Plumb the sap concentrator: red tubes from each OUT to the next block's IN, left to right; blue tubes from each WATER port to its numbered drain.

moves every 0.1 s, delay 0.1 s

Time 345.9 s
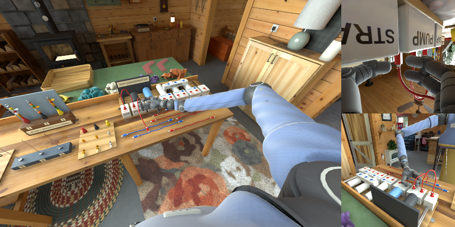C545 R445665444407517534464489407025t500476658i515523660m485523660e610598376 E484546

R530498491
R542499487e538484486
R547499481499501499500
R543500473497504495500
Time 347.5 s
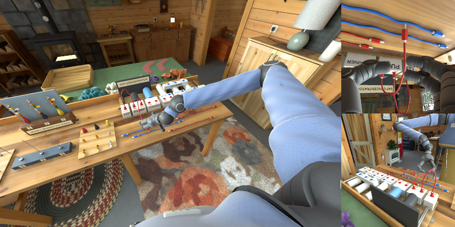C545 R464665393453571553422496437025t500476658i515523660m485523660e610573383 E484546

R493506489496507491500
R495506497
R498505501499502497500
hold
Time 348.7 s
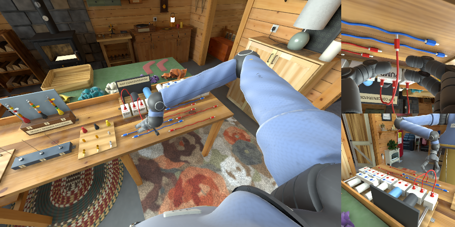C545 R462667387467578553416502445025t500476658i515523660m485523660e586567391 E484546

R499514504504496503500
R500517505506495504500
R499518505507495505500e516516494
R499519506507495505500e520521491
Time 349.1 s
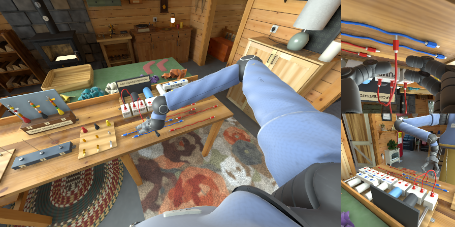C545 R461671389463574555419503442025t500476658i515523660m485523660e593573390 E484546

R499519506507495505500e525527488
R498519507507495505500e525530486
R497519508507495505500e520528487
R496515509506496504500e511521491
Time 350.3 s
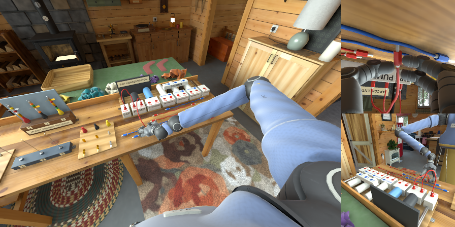C545 R458683394451562562424506435010t500482658i515515660m485515660e606592381 E484546

Rt500499500i500501500m500495500
Ri500501500m500495500
Rm500494499
Rm500494500
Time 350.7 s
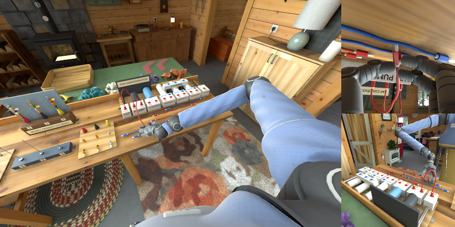C545 R458683394451562562424506435007t500482659i515514660m485510661e606592381 E484546

Rm500494500
Rt500508497i500494497m500495497
Rt500517491i500487493m500490492
Rt500521488i500483491m500487490
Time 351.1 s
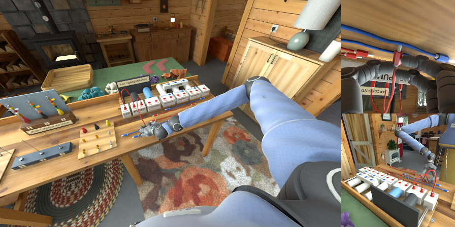C545 R458683394451562562424506435004t500482659i515514660m485504661e606592381 E484546

Rt500520487m500487491
Rt500521486i500483491m500487491
Ri500482491m500486491
Rt500522485i500481491
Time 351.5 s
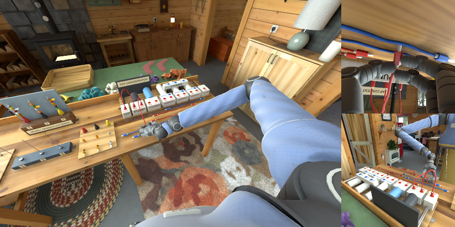C545 R458683394451562562424506435001t500484659i515513659m485503659e606592381 E484546

R500501502t500523484i500480490m500484490
R500498502
R500493506t500523483i500479489m500484489
R501487512501500501500
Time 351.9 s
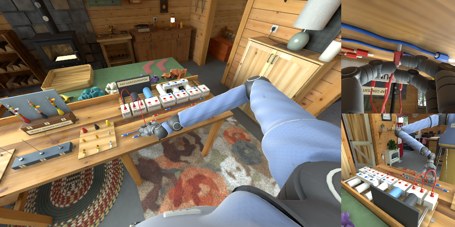C545 R458682395451562562424506435000t500485660i515513660m485503660e607592381 E484546

R501482521503499503500
R503480530505499505500e508485500
R505479541506498506500e513482499
R506477552508498508500e516484497
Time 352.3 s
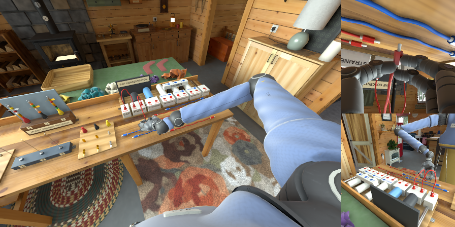C545 R458674402449557564425506434000t500485660i515513660m485503660e610587380 E484546

R507477555509498508500e515488496
R508477555509498508500e513490496
R505478555509497508500e509493497
R504480555509498508500e504495499
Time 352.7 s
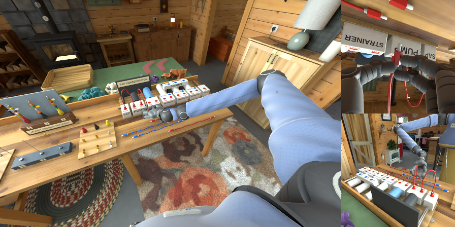C545 R460663424442544568426506433000t500485660i515513660m485502660e617582378 E484546

R500485550508498507500e499498501
R495492543506499506500e492500504
R491498533504500504500e487500506
R489502525502500502500
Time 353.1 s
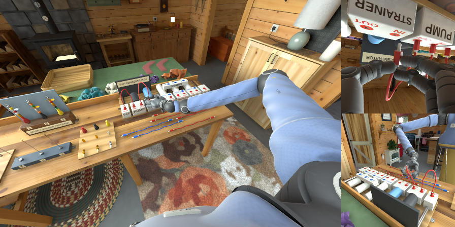C545 R460656445436531570428506431000t500485660i515513660m485502659e616582378 E484546

R490503515
R494503509
hold
hold
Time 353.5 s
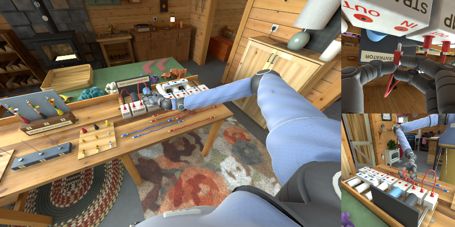C545 R456656452435528571428506431000t500485660i515513660m485502659e612584379 E484546

hold
hold
R501504501503500503500
R502506499506500506500
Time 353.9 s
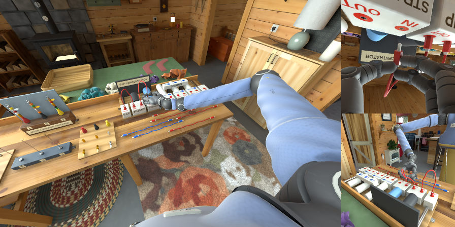C545 R456656453435528571428506431000t500485660i515513660m485502659e611584380 E484546

R504510497508500508500
R504511498509500509500
R503513499507500507500e493518498
R502513500
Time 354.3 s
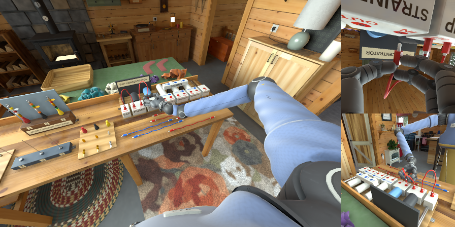C545 R457658452433514573427507432000t500485660i515513660m485502659e611593378 E484546

R501512501
R500510501
R500508501
R500507501
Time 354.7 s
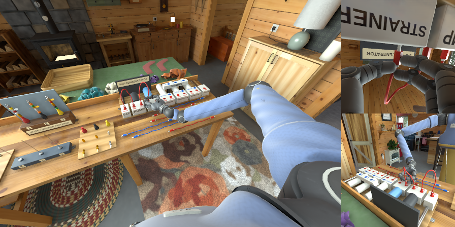C545 R458662451433510573427507432000t500485660i515513660m485502659e608597377 E484546

hold
hold
hold
hold
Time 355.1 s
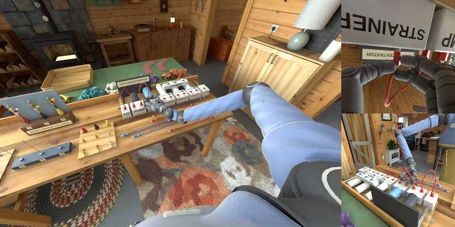C545 R458663451433510573427507432000t500485660i515513660m485502659e608598378 E484546

R501505501
R502507500
R502509500499500501500
R502511500
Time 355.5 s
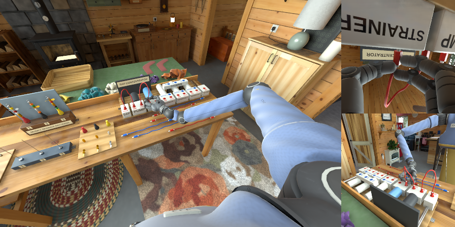C545 R458663451433510573427506432000t500485660i515512660m485502659e608598378 E484546

R501512501498501502500
R501513501498501502500
R501515501498500501500
R501517501498500501500
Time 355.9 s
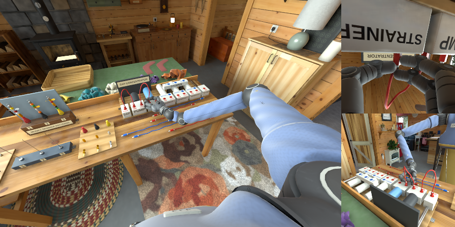C545 R458665452433509574426503433000t500485660i515512660m485502659e608600378 E484546

hold
hold
hold
hold
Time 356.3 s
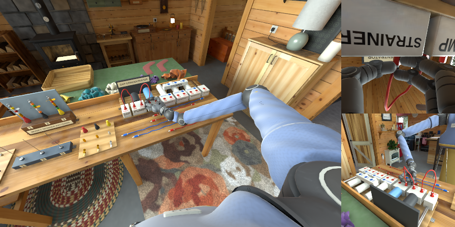C545 R459666453433509574426502433000t500485660i515512660m485502659e608601378 E484546

R500506502e500492503
R500501503
R500499503
hold
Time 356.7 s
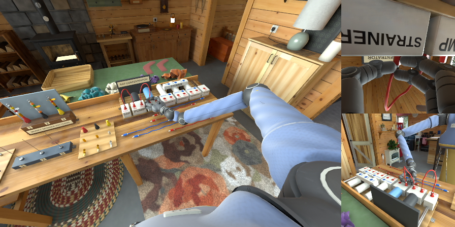C545 R459665452433510574426502433000t500485660i515512660m485502659e608599378 E484546

R500499502
hold
hold
Rt500522485i500482490m500487491
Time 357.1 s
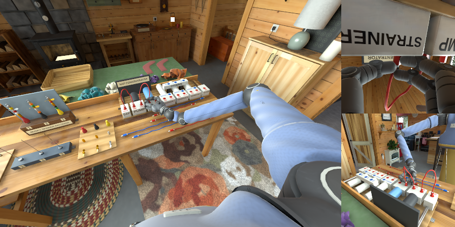C545 R459665451433510574426502433000t500485660i515512661m485502659e608599376 E484546

R500500502t500510491i500493494m500500496
Rt500497498i500505498m500515500
R500500501t500491500i500510500m500519501
R503500498t500490501i500511501m500518502
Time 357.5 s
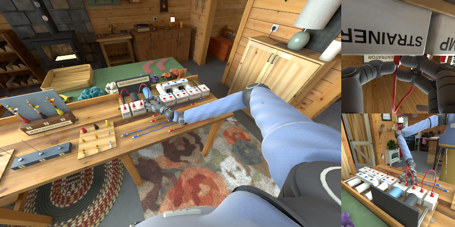C545 R458665451433510574426502433006t500484658i515514659m485510658e608599376 E484546

R507501495t500493500i500507501m500511501
R515501491499499499500t500498499m500504500
R524500487499498497500m500499500
R537499486499497494500m500499500e537474490
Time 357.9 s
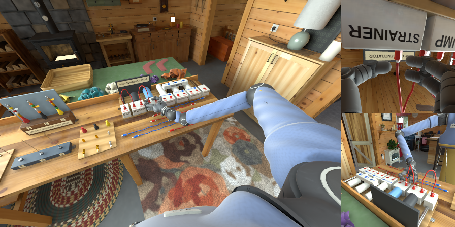C545 R463664447433511573427502432025t500476659i515523660m485524660e612598375 E484546

R548500487498496491500m500499500e545464487
R560502490496493488500e556454480
R568503493495491484500e561449473
R570502495495491483500e559446469
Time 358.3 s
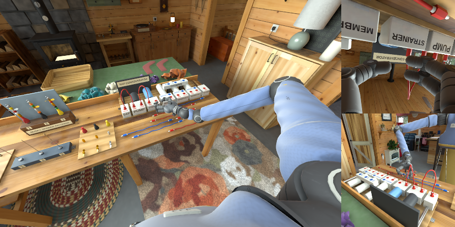C545 R484663441430523568433511427024t500476658i515523660m485523660e630586369 E484546

R568503495495490482500e552451467
R565505499494489480500e546457466
R565506503494489478500e540466466
R565507508493488475500
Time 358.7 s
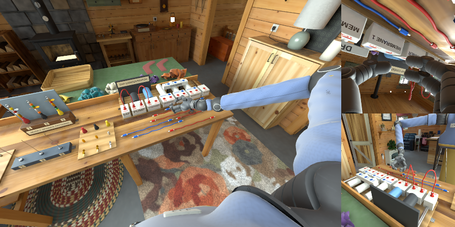C545 R511664439431546556448522417024t500476658i515523660m485523660e651568356 E484546

R565508512492486472500
R564509516492485470500
R563510517492485469500
R563510517492486469500e486473513
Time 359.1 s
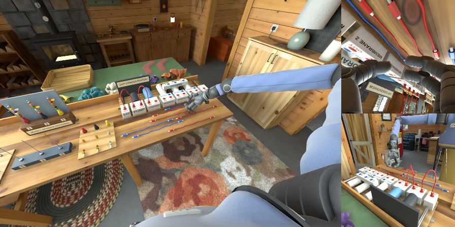C545 R539668442445575537476529407024t500476658i515523660m485523660e659556349 E484546

R563510517492486469500
R565510517492485468500e473479524
R565510517491485466500e467480528
R562511516492486467500e464484529
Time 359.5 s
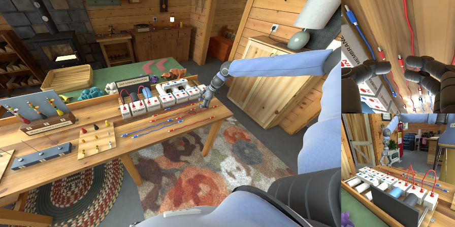C545 R566673447476595519509522403024t500476658i515523660m485523660e651548356 E484546

R556512515493487470500e465492527
R545513512494489476500
R534514509496492482500e478502516
R521512506498495488500e489505508
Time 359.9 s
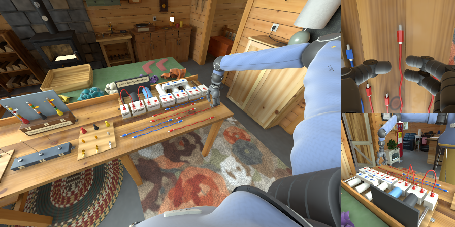C545 R588677451509599509532505405024t500476658i515523660m485523660e638546366 E484546

R511510503499498493500e495507504
R504507503e497501502
Re500498500
R500503501
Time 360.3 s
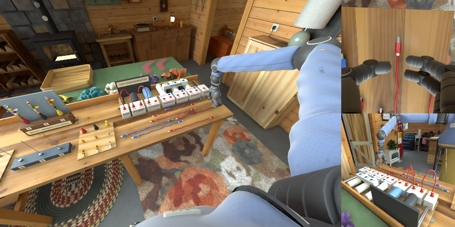C545 R593680452517598508535501406024t500476658i515523660m485523660e634549369 E484546

R500502501
R501504501
R504508503
R507514504499501500500
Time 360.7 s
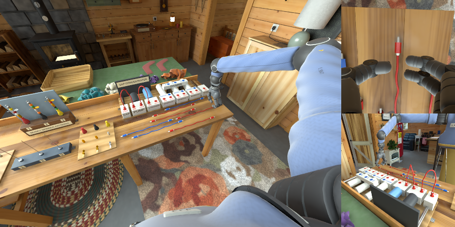C545 R593681452518598508535501406024t500476658i515523660m485523660e634550369 E484546

R509520505499502500500
R509524505
R507522504500501501500
R505517503t500504500i500496500m500496500
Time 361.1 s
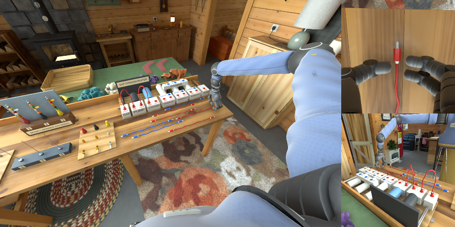C545 R597689453518598506533500406024t500476658i515523660m485523660e633554370 E484546

R503512501t500505500i500495500m500495500
R501508501i500495500m500495500
R500506502t500503500i500495500m500497501
Rt500503500i500495500m500497502
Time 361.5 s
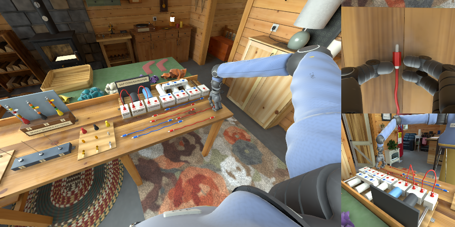C545 R597692454517598506533501405015t500480658i515518660m485518658e632556370 E484546

Rt500503500i500495500m500497502
Rt500503500i500497500m500497502
Rt500501499i500498499m500500501
Rt500502498
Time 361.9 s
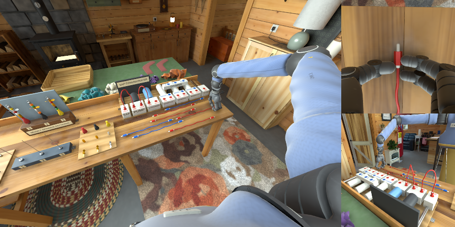C545 R598692454517598506533501406008t500483659i515514660m485514658e633557371 E484546

Ri500497499m500500501
Rt500502499m500499501
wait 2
R501503502
R501500502
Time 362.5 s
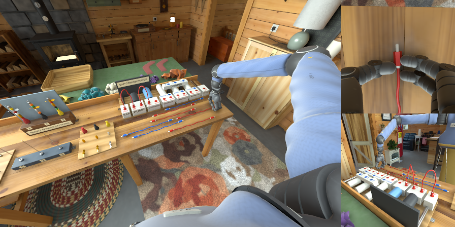C545 R598692454517598506533500406007t500484657i515513660m485514658e632557371 E484546

R501495502
R500489501t500503499i500497499m500499500
R499481500501500502500m500498500
R497475498502500506500i500496498m500498499e524482483
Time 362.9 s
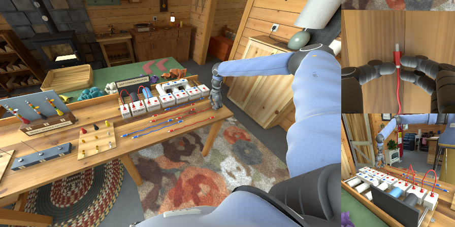C545 R597688453517598507533501406007t500484658i515513660m485514659e633555369 E484546

R495471496504500513500t500504498m500497499e537483472
R492469495505499520500t500505498i500495498e548488461
R490472494507498527500m500497499e558495449
R488473495508498531500t500506497i500494497m500496498
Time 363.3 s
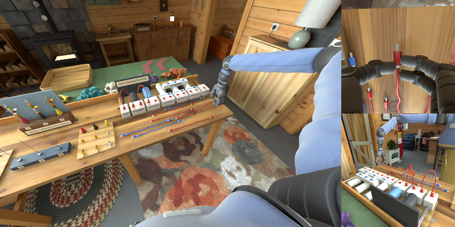C545 R594673452496599514532515406006t500484658i515513660m485513659e647549359 E484546

R487477494509498534500i500493497
R486478495509498536500t500507497m500496498
R486476495510498537500t500507496i500492497m500495498
R485475495511498538500t500508496i500492496
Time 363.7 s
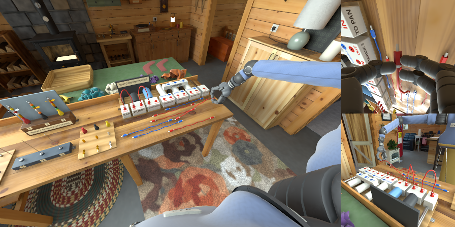C545 R586662450451583526521540411005t500485658i515513660m485512659e668554338 E484546

R485475495510498537500t500509495i500491496m500495497
R486476495509498533500m500494497
R485476496509498531500
R483476496509498529500t500510494i500489495m500493497
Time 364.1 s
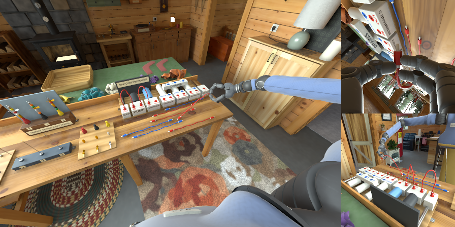C545 R578649448419547534499557418005t500485659i515513661m485512659e677562323 E484546

R482476496509498528500
R481474497508499528500t500511493m500493496e497516503
R480474497508499528500t500512493i500488494m500493496e492521510
R478472497508498529500e487528516
